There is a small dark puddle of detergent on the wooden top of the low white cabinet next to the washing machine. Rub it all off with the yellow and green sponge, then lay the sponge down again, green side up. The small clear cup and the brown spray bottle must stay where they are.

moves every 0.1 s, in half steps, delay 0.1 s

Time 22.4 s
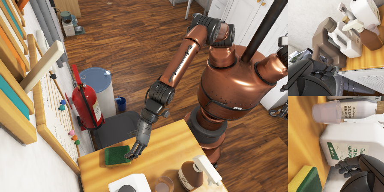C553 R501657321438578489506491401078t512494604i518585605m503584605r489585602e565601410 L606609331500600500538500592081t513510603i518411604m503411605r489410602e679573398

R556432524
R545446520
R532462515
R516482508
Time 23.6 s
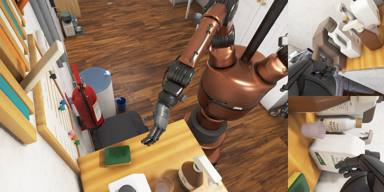C553 R510647325438578490505491401078t512494604i518585605m503584605r489585602e574589416 L606609331500600500538500592081t513510603i518411604m503411605r489410602e679573399

hold
hold
hold
hold
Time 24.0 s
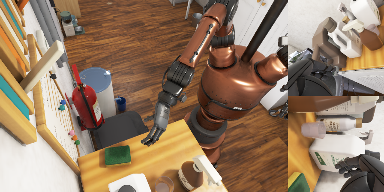C553 R510647325438578490505491401078t512494604i518585605m503584605r489585602e574589416 L606609331500600500538500592081t513510603i518411604m503411605r489410602e679573399

hold
hold
hold
hold
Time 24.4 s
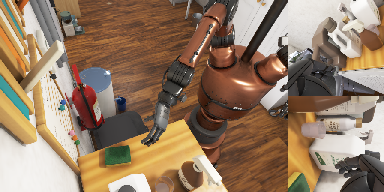C553 R510647325438578490505491401078t512494604i518585605m503584605r489585602e574589416 L606609331500600500538500592081t513510603i518411604m503411605r489410602e679573399

done
